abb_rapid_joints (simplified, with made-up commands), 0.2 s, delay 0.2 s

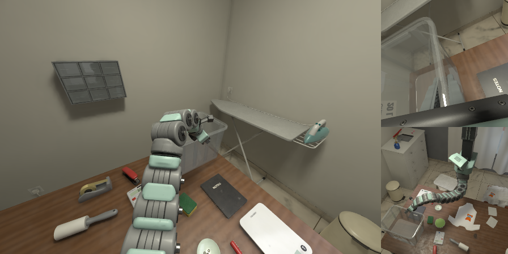R joints -16 33 25 9 -28 -31 -130, 731 -422 1036, 23 -63 -74, -95 0 -30, 16. Torso joints 77. Base. Head -32 29. Camera 296 -48 1432, 74 -46 -49, -53 -85 0
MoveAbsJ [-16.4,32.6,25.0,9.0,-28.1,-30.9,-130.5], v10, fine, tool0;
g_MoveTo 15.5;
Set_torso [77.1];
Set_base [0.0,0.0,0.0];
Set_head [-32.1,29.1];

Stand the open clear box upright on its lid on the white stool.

MoveAbsJ [-17.5,32.5,26.0,9.3,-26.3,-30.8,-130.2], v150, fine, tool0;
g_MoveTo 0.0;
Set_base [-25.8,3.6,-0.6];
